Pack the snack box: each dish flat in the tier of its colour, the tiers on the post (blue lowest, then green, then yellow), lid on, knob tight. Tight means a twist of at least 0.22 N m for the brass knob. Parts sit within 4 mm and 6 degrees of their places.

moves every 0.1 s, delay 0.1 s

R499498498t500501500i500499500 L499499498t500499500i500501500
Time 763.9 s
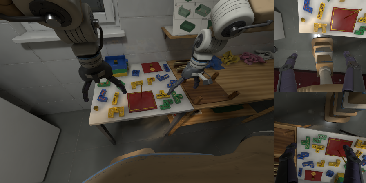C551 R556592328500600500404500474126t500426646i500574647e601504304 L468575307500600500596500526126t500575646i500426647e426493271 E484551

Rt500512500i500488500 L492499496t500488500i500512500
L480499493
R499499499t500511499i500489499 L466499489t500489500i500511500
Rt500507499i500490499 L455499485t500493499i500510499
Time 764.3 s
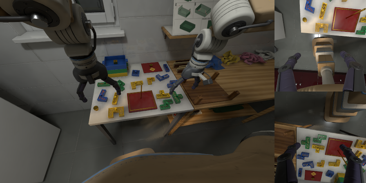C551 R556592328500600500404500474107t500438646i500562647e601504304 L460575305500600500596500526108t500563646i500438647e418492270 E484551

Rt500506500i500489500 L449499483t500494500i500511500e458494482
Rt500505500i500488500 L449499483t500495500i500511500e462492477
Rt500506500i500488500 L449498483t500494500i500512500e463495476
Rt500507500i500488500 L449498483t500493500i500512500e462500476
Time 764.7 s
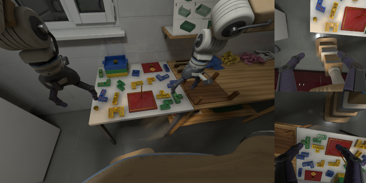C551 R557592328500600500404500474087t500445646i500548647e601504304 L439575299500600500596500526088t500555646i500451647e400490261 E484551

Rt500508500i500488500 L449499484t500492500i500511500e464503475
Rt500508500i500488500 L449500484t500492500i500505500e467504474
Rt500508500i500495500 L456499485t500492500i500504500
Rt500508500i500495500 L467499489t500492500
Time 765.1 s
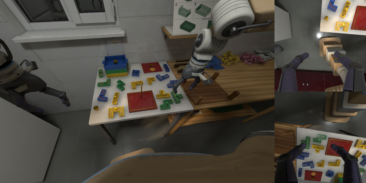C551 R557592328500600500403500474066t500453646i500537647e602504304 L420575293501600500596499526071t500547646i500460647e389491252 E484551

Rt500508500i500496500 L480499493t500503500
Rt500507500i500499500 Lt500493499i500517497
Rt500509499i500485497 Lt500496500i500501500
Rt500505500i500499500 Lt500487499i500515498
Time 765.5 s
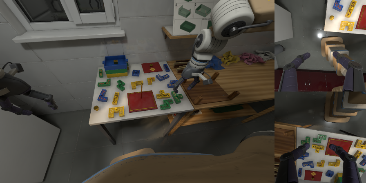C551 R557592328500600500404500474051t500464646i500532646e602504304 L413575291500600500597500526054t500540646i500469645e383492247 E484551

Rt500506499i500491498 Lt500499500i500493501
Rt500501500i500505501
R500498498i500504501
R500497497t500499501 L500498498
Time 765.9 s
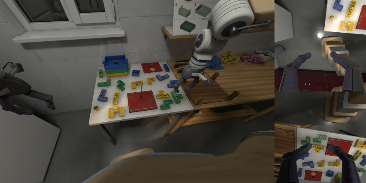C551 R557592328500600500404500474044t500468645i500529646e602504304 L413575291500600500596500526057t500538646i500464646e383492247 E484551

Li500498500
L500498498
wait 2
R500498499 L500498498
R499493499e503510507 L500494498e494505505
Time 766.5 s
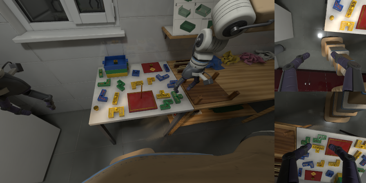C551 R557592328500600500404500474047t500468646i500531647e602504304 L413574291500600500596500526059t500538646i500463646e383492247 E484551

R499485498e506517512 L500486498e489508511
R500479499e505507510 L500479499e490502511
R501479499e501491505 L500478499e496491507
R500482498e498485502 L500482499e500486503
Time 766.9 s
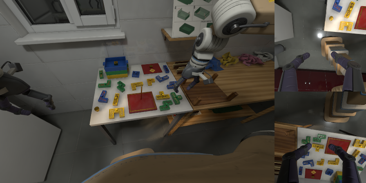C551 R557591328500600500403500474047t500468646i500531647e604512307 L413574291500600500596500526059t500538646i500462646e380498249 E484551

R500489498e498490502 L500489498e501490502
hold
L500499499
hold
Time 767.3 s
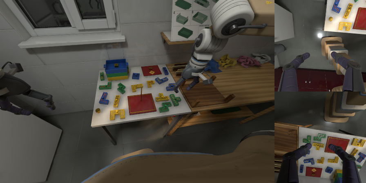C551 R557592328500600500404500474047t500468646i500531647e604513308 L413575291500600500596500526059t500538646i500462646e379499250 E484551

hold
R500498498
E490493
E473479
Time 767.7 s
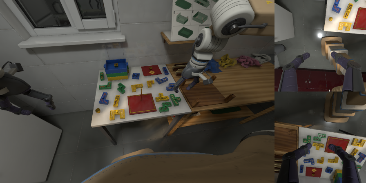C551 R556592328500600500404500474047t500468646i500531647e604513307 L413574291500600500596500526059t500538646i500462646e380499250 E484551

E458468
E459469
hold
hold
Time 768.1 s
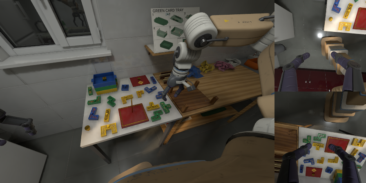C544 R540594335500600500409500458047t500468646i500531647e590515322 L404577275500600500591500542059t500538646i500462646e378502229 E475544

hold
hold
hold
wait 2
R503502505502503498500e495497501
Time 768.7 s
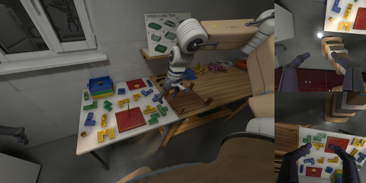C543 R538595335500600500410500457047t500468646i500531647e589516323 L404577273500600500590500543059t500538646i500462646e378502227 E474543

R506506513503507497500e492494501
R509511522506511497500e492494501
R513515530508515497500e491494501
R516518537510517497500e491499503
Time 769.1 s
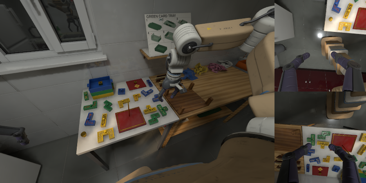C543 R541599343505600505405506469047t500468646i500531647e587514323 L404577273500600500590500543059t500538646i500462646e378502227 E474543

R518519541511518497500e493507505
R519521542512518498500
R519521542512518499500
R519521542512518500500
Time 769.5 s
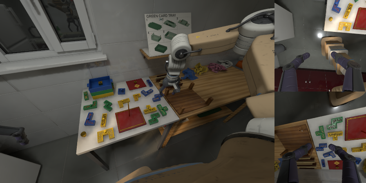C543 R549608361511598517401512495047t500468646i500531647e584516325 L404577273500600500590500543059t500538646i500462646e378502227 E474543

R519521542513518501500
R519521542513518501500e499528507
R519520541513517502500e499532507
R519521541513516502500e495529506
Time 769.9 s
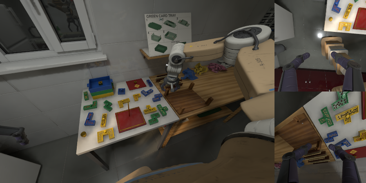C543 R557617379517594530403510523047t500468646i500531647e583525328 L404577273500600500590500543059t500538646i500462646e378502227 E474543

R519522542514516502500
R517520539513514501500
R515516534512512500500
R511512525509508500500
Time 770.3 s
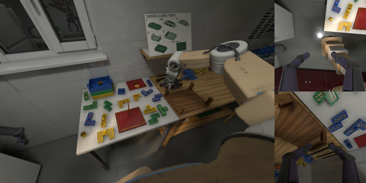C543 R565626397523588541411502545047t500468646i500531647e579536330 L404577273500600500590500543059t500538646i500462646e378502227 E474543

R507508516506505499500
R504503507
hold
hold
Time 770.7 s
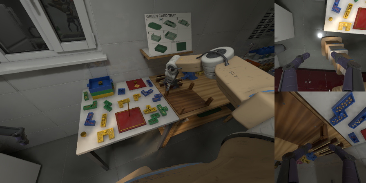C543 R568630404527585546414500551047t500468646i500531647e574542331 L404577273500600500590500543059t500538646i500462646e378502227 E474543

hold
hold
B501499506
B503496516
B505494526
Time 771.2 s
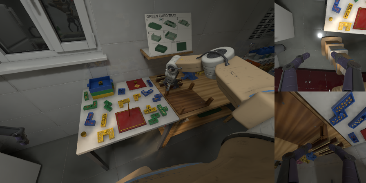C543 R568630404527585546414500551047t500468646i500531647e574542332 L404577273500600500590500543059t500538646i500462646e378502227 E474543

B506491537
B508489547
B510487557
B512486564
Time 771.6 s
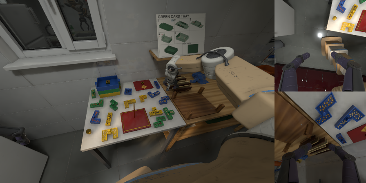C543 R568630404527585546414500551047t500468646i500531647e574542332 L404577273500600500590500543059t500538646i500462646e378502227 E474543

B513485570
B514483576
B515482579
B515482582
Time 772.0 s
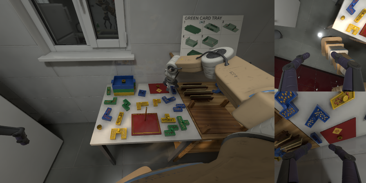C543 R568630404527585546414500551047t500468646i500531647e574542331 L404577273500600500590500543059t500538646i500462646e378502227 E474543

B515483579
B515483579
B514483576
B513484571
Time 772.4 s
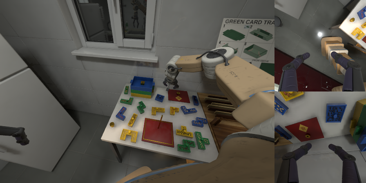C543 R568630404527585546414500551047t500468646i500531647e574542331 L404577273500600500590500543059t500538646i500462646e378502227 E474543

B511486563
B510488556
B509489548
B507491537
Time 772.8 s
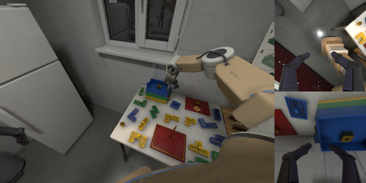C543 R568630403527585546414500551047t500468646i500531647e574542331 L404577273500600500590500543059t500538646i500462646e378502226 E474543

B504494526
B502497516
hold
hold
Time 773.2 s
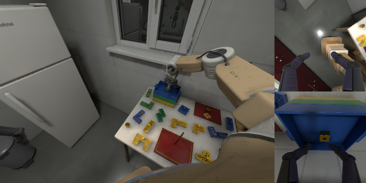C543 R568630403527585546414500551047t500468646i500531647e574542331 L404577273500600500590500543059t500538646i500462646e378502226 E474543

hold
hold
R496507501500499500500
R492515503
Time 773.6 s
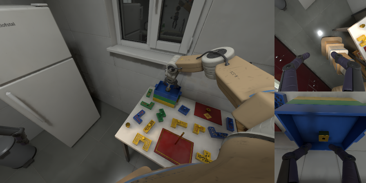C543 R568630404527585546414500551047t500468646i500531647e574542331 L404577273500600500590500543059t500538646i500462646e378502227 E474543

R493517502501499500500
R497515499
R499514498
R500513498
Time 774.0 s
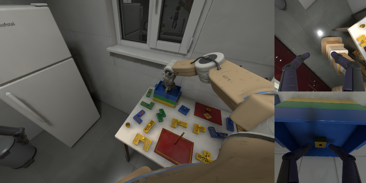C543 R566637405526585546413500549047t500468646i500531647e570547332 L404577273500600500590500543059t500538646i500462646e378502227 E474543

R500507498
R500502498
R500498499500500500500
Rt500505500i500495500
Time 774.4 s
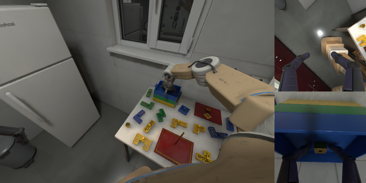C543 R566641405526585546413500549047t500468646i500531647e569550331 L404577273500600500590500543059t500538646i500462646e378502227 E474543

hold
R500498498t500505500i500495500
Rt500505500i500495500
Rt500505500i500495500
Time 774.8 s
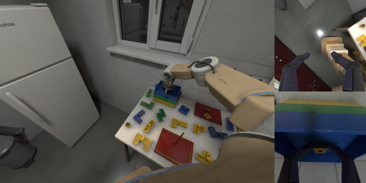C543 R566641405526585546413500549038t500472646i500527647e568551331 L404577273500600500590500543059t500538646i500462646e378502227 E474543

Rt500505500i500495500
Rt500501500i500499500
Rt500513496i500482494
Rt500524489i500465483
Rt500533483i500454473
hold
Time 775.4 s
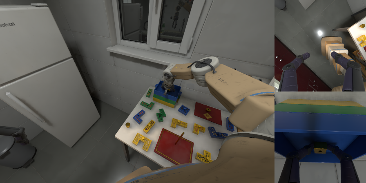C543 R566641405526585546413500549028t500478645i500523646e568551331 L404577273500600500590500543059t500538646i500462646e378502227 E474543

hold
hold
hold
R499496498
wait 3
R499489496
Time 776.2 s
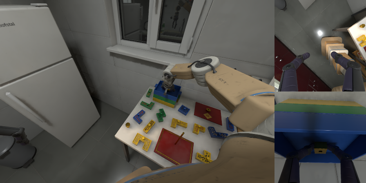C543 R566641405526585546413500549028t500479645i500523646e568550331 L404577273500600500590500543059t500538646i500462646e378502227 E474543

R497481494
R491475485
R485472475
R478474466501500500500
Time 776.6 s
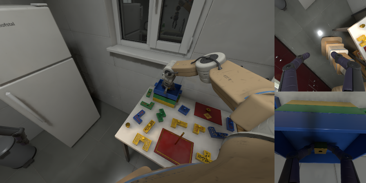C543 R564635402526585546413500549027t500479645i500523646e572545331 L404577273500600500590500543059t500538646i500462646e378502226 E474543

R473478459501499501500
R472483457500498500500
R471485455499497500500
R470488455499495500500e485488503
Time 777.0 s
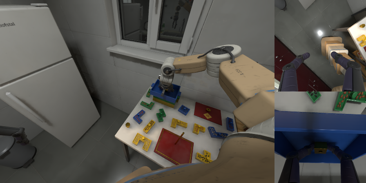C543 R553626387524584548412498548027t500479645i500523646e576539331 L404577273500600500590500543059t500538646i500462646e378502227 E474543

R470488456499493500500e477480503
R471488454499492499500e471477502
R472489455498492499500e466476500
R471489454498491499500e459474497
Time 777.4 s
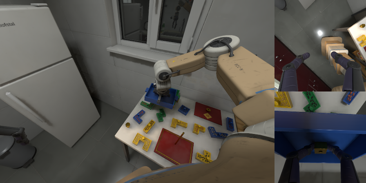C543 R539621366519584550407499537027t500479645i500523646e565529332 L404577273500600500590500543059t500538646i500462646e378502227 E474543

R472490454498490498500e455476494
R471490454499490498500e452477491
R472490455499491499500e450479486
R474491457499492499500e451482482
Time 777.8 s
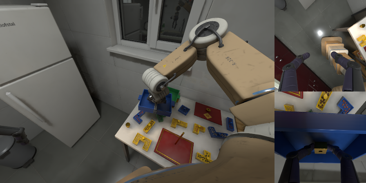C543 R528618350514585551403501525027t500479645i500523646e551521330 L404577273500600500590500543059t500538646i500462646e378502227 E474543

R477491461500493500500t500530485i500454473e454481478
R483493471500496501500e466487481
R489496480e479494488
R495498489500500501500
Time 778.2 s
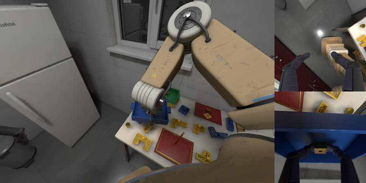C543 R518614335509584553401501516027t500479645i500523646e532513322 L404577273500600500590500543059t500538646i500462646e379502227 E474543

hold
hold
hold
hold
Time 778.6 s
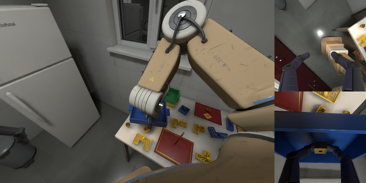C543 R516614333508584553401500516027t500479645i500523646e529513320 L404577273500600500590500543059t500538646i500462646e378502227 E474543

hold
R501499500
R502500500
hold
hold
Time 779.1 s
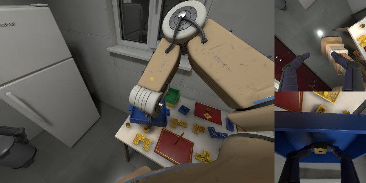C543 R516615333508585553401500516027t500479645i500523646e529514320 L404577273500600500590500543059t500538646i500462646e378502227 E474543

hold
B499500497
B495500486
B488500469
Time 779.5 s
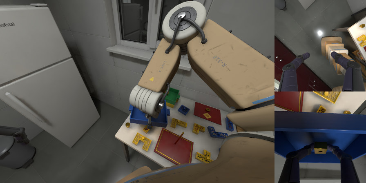C543 R517615333508585553401500516027t500479645i500523646e529514320 L404578273500600500590500543059t500538646i500462646e379502227 E474543

B482501453
B478501441
B475501434
B475501433
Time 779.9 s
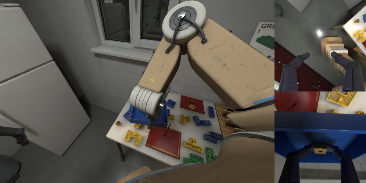C543 R517615332508584553401500516027t500479645i500523646e526513322 L404577273500600500590500543059t500538646i500462646e378502225 E474543

B476502436
B479501445
B484500459
B491500476
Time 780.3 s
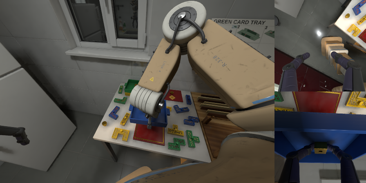C543 R516615333508584553401500515027t500479645i500523646e527514322 L404577273500600500590500543059t500538646i500462646e378502226 E474543

hold
hold
hold
hold
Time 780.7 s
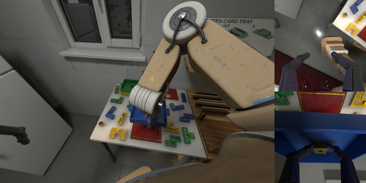C543 R516615333508585553401500516027t500479645i500523646e530514320 L404578274500600499590500543059t500538646i500462646e379502227 E474543

hold
hold
hold
hold
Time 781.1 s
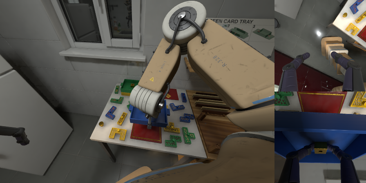C543 R516615333508584553401500516027t500479645i500523646e529514320 L404577273500600500590500543059t500538646i500462646e378502227 E474543

R502502498499500500500
R502505496499501501500
R502507496499501501500
R502507498
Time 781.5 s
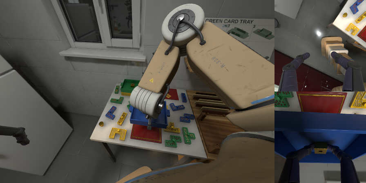C543 R517617332508585552401499516027t500479645i500523646e529515321 L404577273500600500590500543059t500538646i500462646e378502227 E474543

R502507499
R501506499
hold
hold
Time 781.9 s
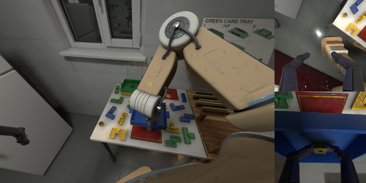C543 R517620332508585552401499516027t500479645i500523646e528518321 L404577273500600500590500543059t500538646i500462646e378502227 E474543

hold
R501511498
R501525498
R502535499
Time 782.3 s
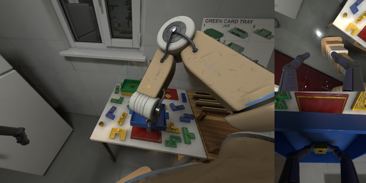C543 R517625332508585552401500516027t500479645i500523646e526524322 L404577273500600500590500543059t500538646i500462646e378502227 E474543

R501540499
R501542499500499501500
R502542498e504544503
R502541498e510545504
